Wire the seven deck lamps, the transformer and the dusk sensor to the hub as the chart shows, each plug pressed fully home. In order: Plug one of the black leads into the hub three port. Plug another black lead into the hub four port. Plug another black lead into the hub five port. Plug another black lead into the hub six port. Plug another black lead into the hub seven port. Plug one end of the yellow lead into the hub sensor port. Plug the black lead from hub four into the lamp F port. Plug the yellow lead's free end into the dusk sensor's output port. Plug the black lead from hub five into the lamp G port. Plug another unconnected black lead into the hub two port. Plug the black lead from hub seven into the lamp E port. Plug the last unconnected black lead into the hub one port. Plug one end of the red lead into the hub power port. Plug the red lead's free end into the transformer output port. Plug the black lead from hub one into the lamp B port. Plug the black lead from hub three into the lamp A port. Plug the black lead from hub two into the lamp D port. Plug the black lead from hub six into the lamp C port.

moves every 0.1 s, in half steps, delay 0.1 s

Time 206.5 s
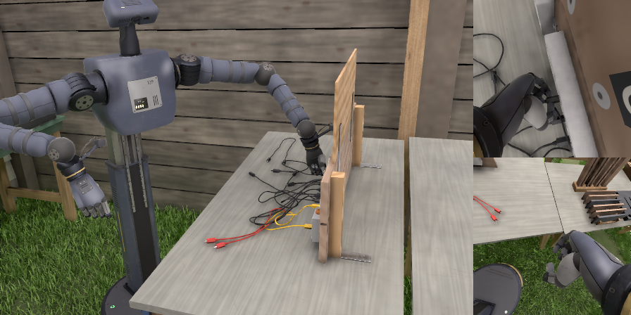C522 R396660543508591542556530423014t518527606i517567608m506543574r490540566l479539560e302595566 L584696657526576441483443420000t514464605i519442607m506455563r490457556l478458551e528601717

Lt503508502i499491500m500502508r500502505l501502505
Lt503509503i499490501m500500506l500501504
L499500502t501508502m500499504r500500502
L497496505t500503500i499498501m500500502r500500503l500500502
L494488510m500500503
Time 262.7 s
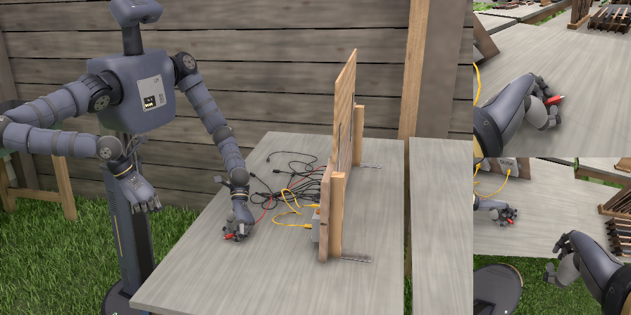C522 R428660547497591542573530439014t518527606i517567608m506543574r490540566l479539560e332595546 L487709574456586474446498584013t517473606i517433607m506457574r490460566l479461560e482657686

hold
Lt500501501i500500502
Lt500496501i500503502
Li500504501
Lt500495500i500504501
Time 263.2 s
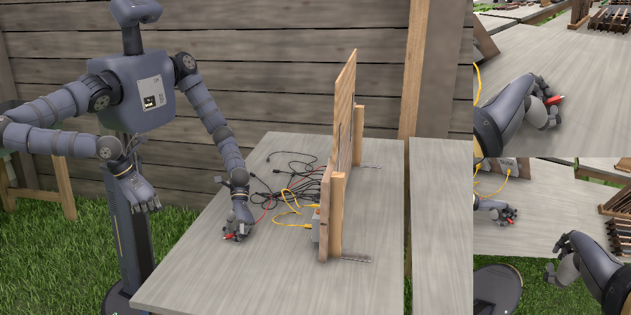C522 R428660547497591542573530439014t518527606i517567608m506543574r490540566l479539560e332595546 L487709575456586474446498584013t518473606i518434607m506457574r490460566l479461560e482657686

L498510503i500505500
Li500505501
Lt499498500i500505500
Lt499498500i500504501
Lt500497498i501504498
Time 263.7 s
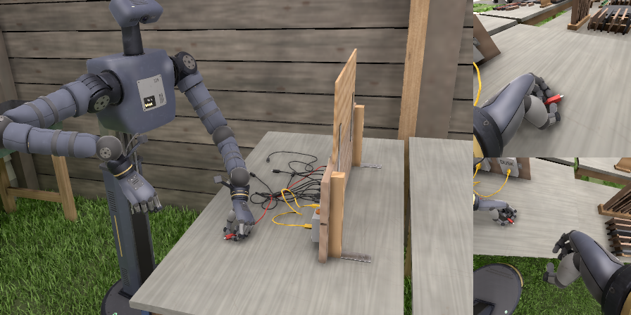C522 R428660547497591542573530439014t518527606i517567608m506543574r490540566l479539560e332595546 L487709574457586474446499584005t518468607i518439608m506457574r490460566l479461560e482657686

Lt501489494i502511494m500500497r500500497l500500498
Lt502481489i504518489l501500497
Lt502480489i504519489m500500497r500500497
Lm500500497r500500497l501499497
Lm500500497r500500497
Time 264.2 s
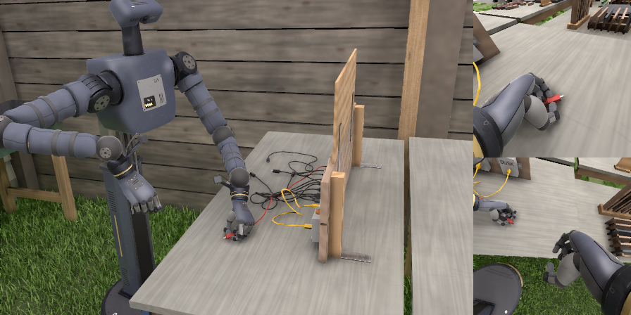C522 R428660547497591542573530439014t518527606i517567608m506543574r490540566l479539560e332595546 L487709575456586474446498584001t518466605i519443606m506457571r490460563l479461557e482657686

Lt502480489m500500497l501500498
Li504518490m500500497r500500497l500500498
hold
L500502500m500500497r500499497l500500498
L500494500
